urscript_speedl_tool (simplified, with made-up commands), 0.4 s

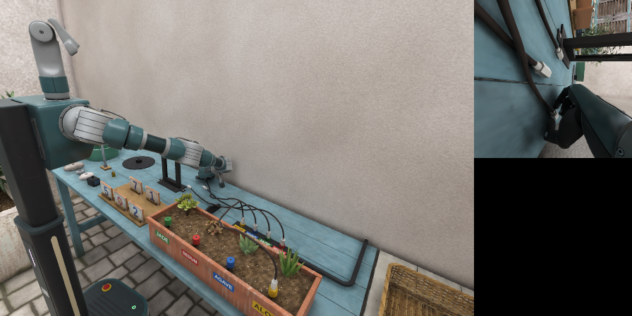R -147 688 1244, -8 70 70, -99 1 -12, 11, tips 17 28 106, 18 65 107, 6 44 74, -10 40 65, -22 39 59. Base. Camera 690, 2 40 92, 100 -6 0

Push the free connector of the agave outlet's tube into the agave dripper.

speedl(in_tool([0.001, 0.001, 0.001, 0.00, 0.00, 0.00]), a=5)
rq_move(234)
set_thumb([0.002, 0.010, 0.000])
set_index([0.002, -0.007, 0.001])
set_middle([0.000, 0.000, 0.000])
set_ring([0.000, 0.000, 0.000])
set_little([0.000, 0.000, 0.000])
set_base([0.000, 0.000, 0.000])
